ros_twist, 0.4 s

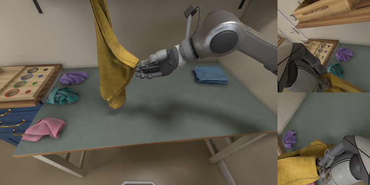R 466 4 1127, -11 98 -18, 55 -9 -83, 0, tips 21 61 127, 29 65 137, 6 48 130, -11 52 131. L 515 115 1321, 0 0 -100, -51 -86 0, 0, tips 19 -51 131, 23 -66 136, 5 -59 135, -12 -55 131. Base. Head 0 46. Camera 135 -1 1347, 69 0 -72, 0 -100 0

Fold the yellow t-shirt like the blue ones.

right_twist: {linear: {x: 0.017, y: -0.059, z: 0.045}, angular: {x: -0.32, y: -0.33, z: 0.34}}
right_gripper: {position: 0.000}
right_thumb: {thumb_x: 0.000, thumb_y: 0.000, thumb_z: 0.000}
right_index: {index_x: 0.000, index_y: 0.000, index_z: 0.000}
right_middle: {middle_x: 0.000, middle_y: 0.000, middle_z: 0.000}
right_ring: {ring_x: 0.000, ring_y: 0.000, ring_z: 0.000}
left_twist: {linear: {x: -0.002, y: 0.014, z: -0.009}, angular: {x: 0.01, y: 0.01, z: -0.47}}
left_gripper: {position: 0.000}
left_thumb: {thumb_x: 0.000, thumb_y: 0.000, thumb_z: 0.000}
left_index: {index_x: 0.000, index_y: 0.000, index_z: 0.000}
left_middle: {middle_x: 0.000, middle_y: 0.000, middle_z: 0.000}
left_ring: {ring_x: 0.000, ring_y: 0.000, ring_z: 0.000}
cmd_vel: {linear: {x: 0.000, y: 0.000}, angular: {z: 0.000}}
head: {pan: 0.00, tilt: 0.00}
